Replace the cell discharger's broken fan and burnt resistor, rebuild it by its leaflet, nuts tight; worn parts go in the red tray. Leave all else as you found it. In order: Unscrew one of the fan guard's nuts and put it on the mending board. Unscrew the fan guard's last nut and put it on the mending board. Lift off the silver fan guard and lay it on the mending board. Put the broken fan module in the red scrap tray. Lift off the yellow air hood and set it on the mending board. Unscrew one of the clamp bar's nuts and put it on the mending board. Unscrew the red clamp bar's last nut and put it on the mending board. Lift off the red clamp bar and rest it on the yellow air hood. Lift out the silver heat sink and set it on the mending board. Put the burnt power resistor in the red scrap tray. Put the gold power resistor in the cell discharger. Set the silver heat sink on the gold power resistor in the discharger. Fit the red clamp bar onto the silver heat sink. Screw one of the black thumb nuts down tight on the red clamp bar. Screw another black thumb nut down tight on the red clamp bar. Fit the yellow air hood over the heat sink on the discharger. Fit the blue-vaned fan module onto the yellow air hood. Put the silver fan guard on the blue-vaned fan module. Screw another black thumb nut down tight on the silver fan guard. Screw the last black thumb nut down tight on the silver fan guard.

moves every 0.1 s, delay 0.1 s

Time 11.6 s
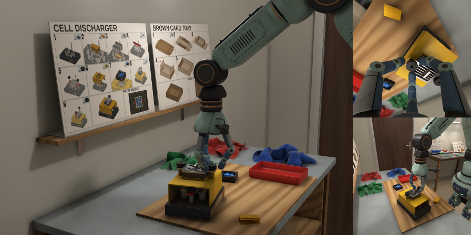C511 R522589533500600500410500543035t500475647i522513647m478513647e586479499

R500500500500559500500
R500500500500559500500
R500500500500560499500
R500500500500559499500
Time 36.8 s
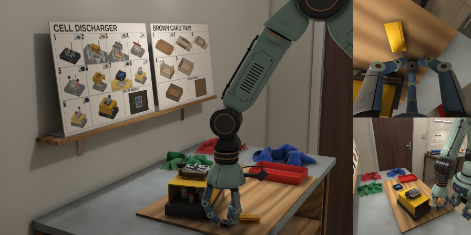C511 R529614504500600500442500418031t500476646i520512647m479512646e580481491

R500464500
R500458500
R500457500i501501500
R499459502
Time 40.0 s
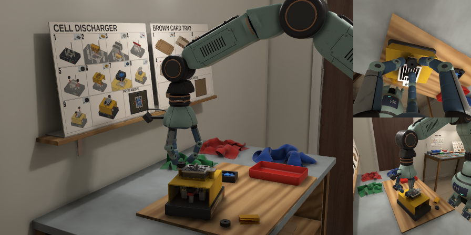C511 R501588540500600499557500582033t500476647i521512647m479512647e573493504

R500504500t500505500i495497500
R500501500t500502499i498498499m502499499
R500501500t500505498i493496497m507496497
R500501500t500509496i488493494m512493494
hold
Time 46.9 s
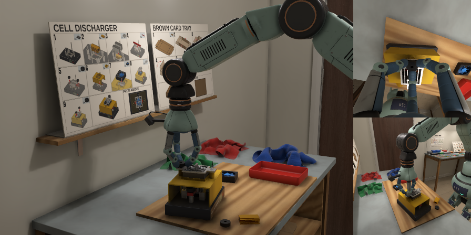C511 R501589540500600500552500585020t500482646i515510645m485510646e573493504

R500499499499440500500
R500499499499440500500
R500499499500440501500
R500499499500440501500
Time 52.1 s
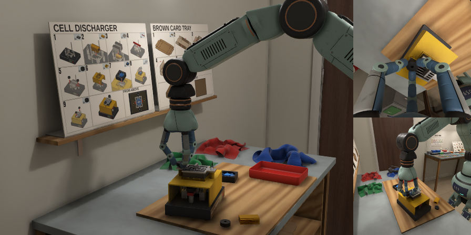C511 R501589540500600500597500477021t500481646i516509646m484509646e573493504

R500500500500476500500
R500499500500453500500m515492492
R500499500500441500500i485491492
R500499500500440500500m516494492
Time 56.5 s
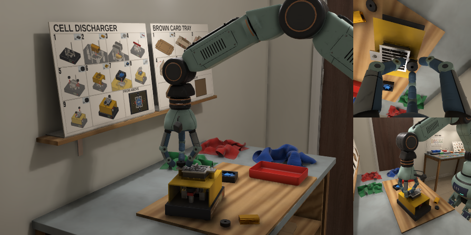C511 R501588540500600500432501573034t500475646i522512646m479513646e573493504

R500500500501559500500
R500500500500560500500
R500500500500560500500
R500500500500560500500
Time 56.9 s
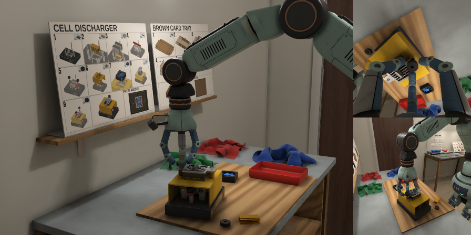C511 R501588540500600500504500600034t500475646i522512646m479513646e573493504

R500500500500560500500
R500500500500559499500
R500500500500560499500
R500500500501560500500t500504500i496498500m503498500
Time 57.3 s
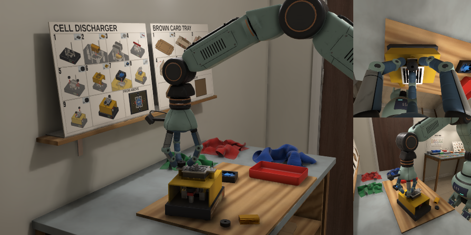C511 R501588540500600500586500551034t500475646i522512646m479513646e573493504

R500500500501560500500
R500500500500555500500i496498500
R500500500500535500500t500504500i496498500m503498500
R500500500500513500500i496498500m503498500
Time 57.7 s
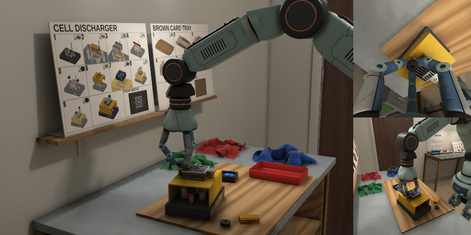C511 R501588540500600500598500479026t500479646i518510646m482511646e573493504

Rt500501500m503498500
Rt500501499i497498498m502499499
Rt500505498i493496496m505497497
Rt500509496i489494494m509494495
Ri489494494
R500500499i489494495m509495496
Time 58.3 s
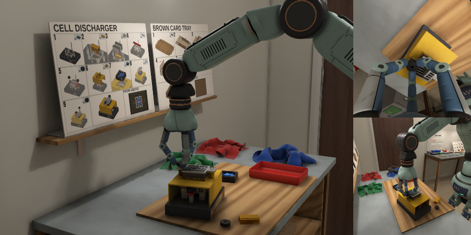C511 R501589540500600500597500477021t500481646i517509646m484509645e573493504

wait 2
R500500499500475500500t500510496i486493494m511494495
R500499500500450500500t500511495i485492492m512493493
R500499500500441500500i484491492m513493493
R500500500500440500500t500511495
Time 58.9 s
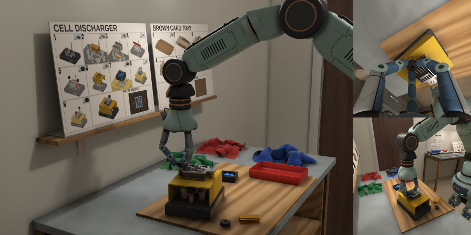C511 R501588540500600500597500523021t500482646i516509646m484509645e573493504

R500500500500440500500
R500499500499440500500i486490492m514494493
R500499500499439500500
R500500500500440501500
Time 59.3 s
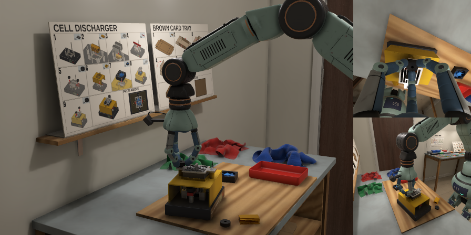C511 R501588540500600500552500585020t500482646i516509646m484508645e573493504

R500500500500439501500
R500499500499440500500
R500500500499440500500
R500500500500441501500
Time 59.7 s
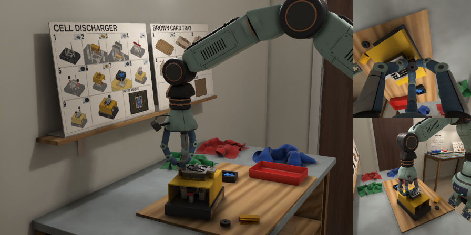C511 R501588540500600500455500589020t500482646i516509646m484509645e573493504

R500499500500440501500
R500500500500441500500
R499500500500439500500
R499499500500441500500
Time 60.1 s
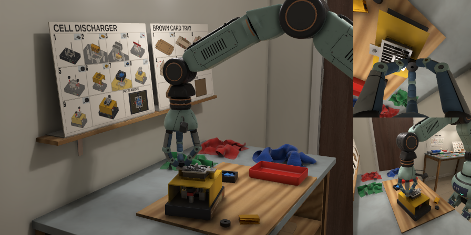C511 R501588540500600500402500522020t500481646i516509646m484509645e573493504

R500500500500440500500
R500500500500441500500
R500499499500440500500
R499500499500440500500
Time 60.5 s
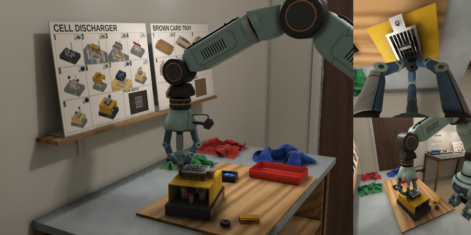C511 R501588540500600500422500438020t500481646i516509646m484509645e573493504

R499500500499439500500
R500499500499439500500
R500500499500439501500
R500500499500441501500t500509496i489493494m511496495
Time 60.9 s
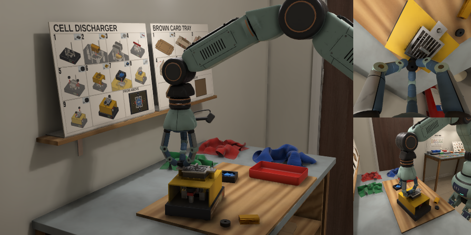C511 R501588540500600500500500400020t500481646i516508646m484509645e573493504

R500499499500440500500t500503499i496498499m504499499
R500500500500444500500t500499500i501501500m499501500
R500500500500465500500t500497500i503502500m497502500
R500500500500491500500t500496500i503502500m496502500
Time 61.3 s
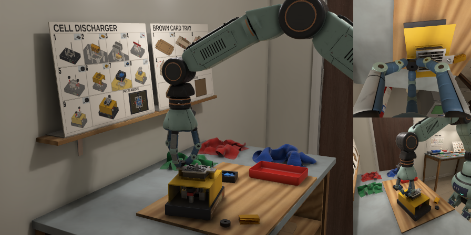C511 R501588540500600500569500428022t500480646i517509647m484509646e573493504

R500500500500523500500i503501500
R500500500500547500500i503501500
R500500500500557500500t500498500i502501500m498501500
R500500500500559500500m498502500
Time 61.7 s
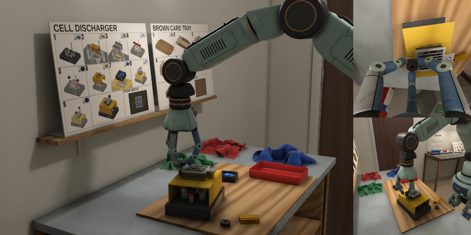C511 R501588540500600500549500413030t500477646i520511646m480511646e573493504

R500500500500560500500i501501500
R500500500500560499500i501501500m499501501
R500500500500561499500
R500500500500560500500
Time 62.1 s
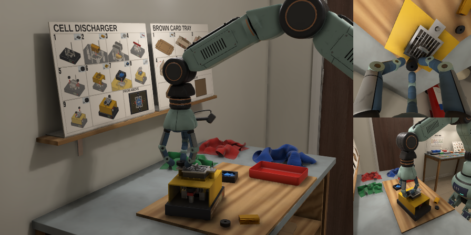C511 R501588540500600500454500411034t500475646i522512647m478513646e573493504

R500500500500561500500
R500500500500561499500
R500500500500559499500
R500500500500560500500
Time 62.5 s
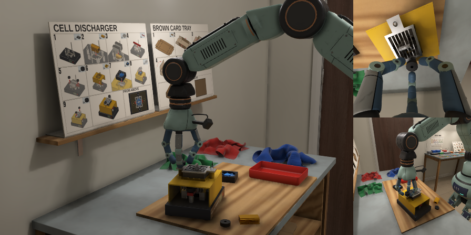C511 R501588540500600500402500482034t500475646i522512647m478513647e573493504

R500500500500560500500
R500500500500561499500
R500500500500559499500
R500500500501560500500
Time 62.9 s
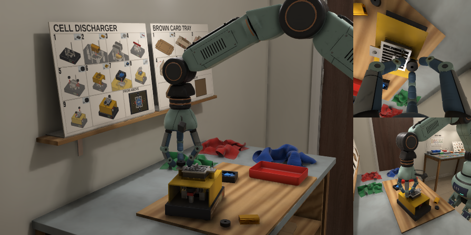C511 R501588540500600500417500556034t500475646i522512647m478513647e573493504

R500500500501560500500
R500500500500559500500
R500500500500560500500
R500500500500560500500
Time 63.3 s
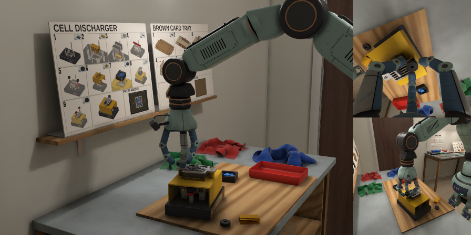C511 R501588540500600500504500600034t500475646i522512647m478513647e573493504

R500500500500559499500
R500500500500560499500
R500500500501559500500
R500500500501559500500t500504500i496498500m505497500
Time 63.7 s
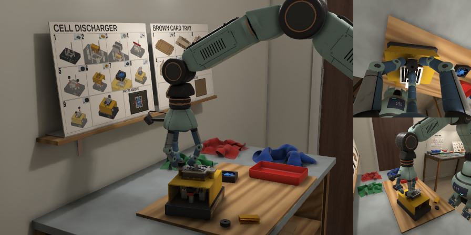C511 R501588540500600500580500559034t500475646i522512647m478513647e573493504

R500500500500560500500
R500500500500555500500i496498500m505497500
R500500500500534499500t500504501i496498500m504498500
R500500499500512499500t500504501i496498500
